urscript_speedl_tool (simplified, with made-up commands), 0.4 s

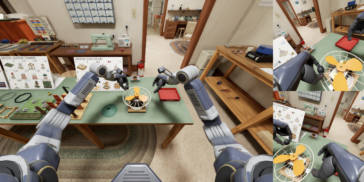R 116 411 441, -42 91 0, -1 0 100, 31, tips 15 15 124, 15 79 125, 6 44 74, -10 40 66, -22 39 60. L -77 440 483, 32 94 -12, -36 0 -93, 9, tips 15 -30 125, 15 -65 126, 7 -45 63, -10 -42 56, -22 -42 51. Base. Head 0 45. Camera 608, 0 71 71, 100 1 0

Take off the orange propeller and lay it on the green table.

right: speedl(in_tool([0.094, 0.006, 0.062, 0.21, -0.08, -0.55]), a=5)
right: rq_move(171)
right: set_thumb([0.000, 0.000, 0.000])
right: set_index([0.000, 0.000, 0.000])
right: set_middle([0.000, 0.000, 0.000])
right: set_ring([0.000, 0.000, 0.000])
right: set_little([0.000, 0.000, 0.000])
left: speedl(in_tool([-0.182, -0.025, -0.031, 0.00, 0.00, 0.00]), a=5)
left: rq_move(255)
left: set_thumb([0.000, -0.003, 0.000])
left: set_index([0.000, -0.003, 0.001])
left: set_middle([0.000, 0.000, 0.000])
left: set_ring([0.000, -0.003, 0.000])
left: set_little([0.000, 0.000, 0.000])
set_base([0.000, 0.000, 0.000])
set_head([0.00, 0.00])
